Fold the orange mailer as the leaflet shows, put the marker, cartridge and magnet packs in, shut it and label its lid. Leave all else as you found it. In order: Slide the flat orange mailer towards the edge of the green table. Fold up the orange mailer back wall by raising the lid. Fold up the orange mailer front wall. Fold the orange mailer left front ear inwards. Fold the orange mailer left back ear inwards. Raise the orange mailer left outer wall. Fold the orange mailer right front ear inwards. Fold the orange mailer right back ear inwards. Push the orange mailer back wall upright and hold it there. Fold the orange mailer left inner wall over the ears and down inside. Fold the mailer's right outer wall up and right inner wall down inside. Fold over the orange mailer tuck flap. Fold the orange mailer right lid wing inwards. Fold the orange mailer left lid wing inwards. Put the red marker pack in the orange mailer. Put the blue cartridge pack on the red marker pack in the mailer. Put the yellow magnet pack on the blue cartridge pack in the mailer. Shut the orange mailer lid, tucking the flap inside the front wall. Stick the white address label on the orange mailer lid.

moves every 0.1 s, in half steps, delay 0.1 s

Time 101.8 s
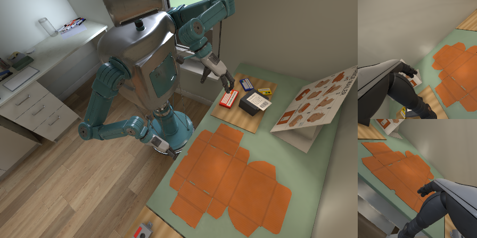C558 R455692321500600500584500446096t515488623i521606624m504606625e365663343 L519627364500600500416500554096t515512623i521394624m504394625e535588440

hold
R527504499509506495500
R568510496522514486500
R594514493532520478500
R600514494538522476500
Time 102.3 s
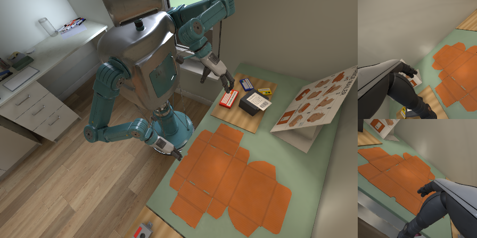C558 R464693320507599510580501440096t515488623i521606624m504606625e371666341 L519627364500600500416500554096t515512623i521394624m504394625e535588440

R595512496537522477500
R590512496532518479500
R567510498522512486500
R531504499510506493500
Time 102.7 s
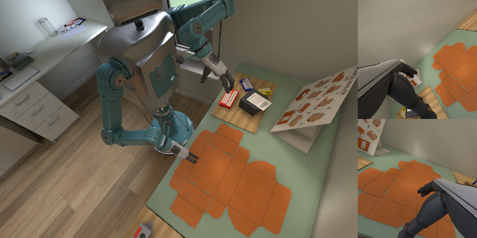C558 R484696320524592532572506430096t515488623i521606624m504606625e388675341 L519627364500600500416500554096t515512623i521394624m504394625e535588440

hold
hold
hold
R500498500 L500498500
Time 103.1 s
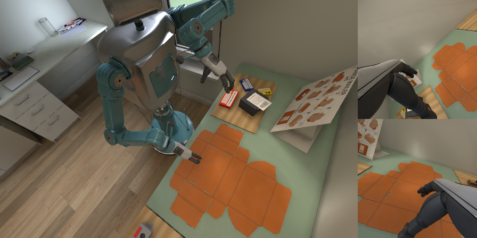C558 R486696320526591534571506429096t515488623i521606624m504606625e391677342 L519627364500600500416500554096t515512623i521394624m504394625e535588440

R500488500e498486499 L499486502e496480505
R500470500e494466495 L497468501e489456508
R498458499498500499500e492450494 L497458501e486444511
R497460501e492450494 L500460500e487448509
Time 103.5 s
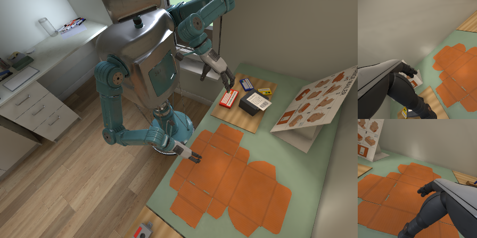C558 R487691320526591533571506429096t515488623i521606624m504606625e391674341 L519623364500600500416500554096t515512623i521394624m504394625e534583441

R500470500e494460495 L503470499e490460507
R502488501502500501500e496476494 Le496478505
L503500499
hold
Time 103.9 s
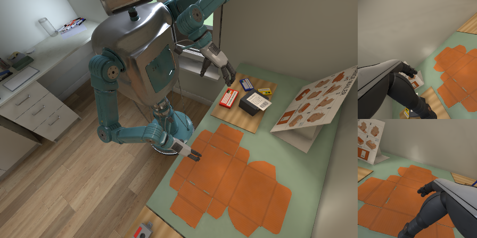C558 R486687320526591533571506429096t515488623i521606624m504606625e390665340 L519618364500600500416500554096t515512623i521394624m504394625e532575443

hold
hold
hold
B500498500
B499489502
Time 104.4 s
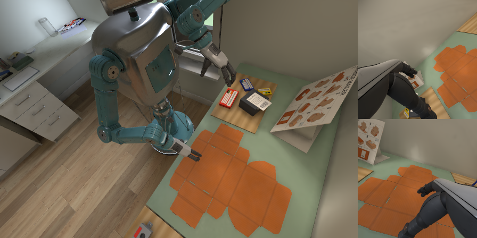C558 R486686320526591533571506429096t515488623i521606624m504606625e390665340 L519618364500600500416500554096t515512623i521394624m504394625e532575443

R499500497 B498477504
B497465506
B496454507
B496446509
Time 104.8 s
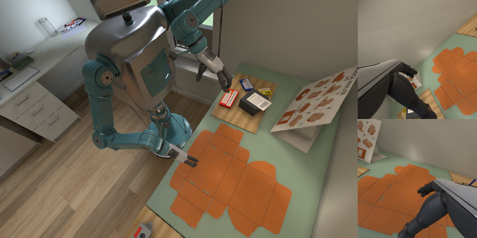C558 R481686312525591534571506430096t515488623i521606624m504606625e385665332 L513618356500600500415500553096t515512623i521394624m504394625e526575437

B496441510
B495438510
B495439510
B495442509
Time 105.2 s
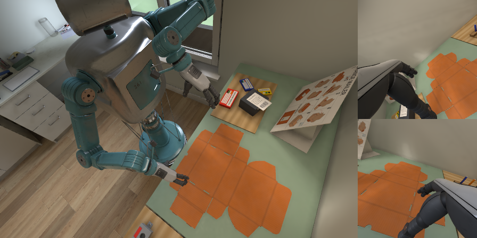C558 R469686292524591535574506432096t515488623i521606624m504606625e373665310 L500618337500600500414500551096t515512623i521394624m504394625e511575419

B496448508
B497456507
B497466506
B498477504
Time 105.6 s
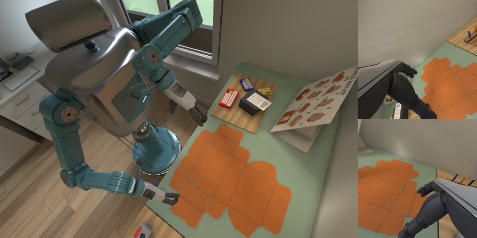C558 R459687275524590535575506434096t515488623i521606624m504606625e362665290 L489618321500600500412500548096t515512623i521394624m504394625e497575402

B499490502
hold
hold
hold
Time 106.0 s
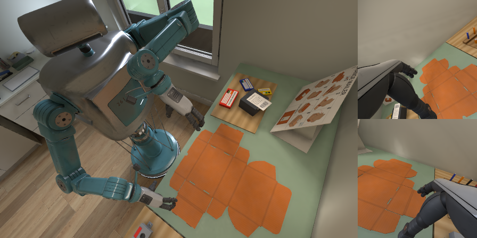C558 R457686272523591535576506435096t515488623i521606624m504606625e359665284 L487618318500600500412500548096t515512623i521394624m504394625e493575398

hold
hold
hold
E501500
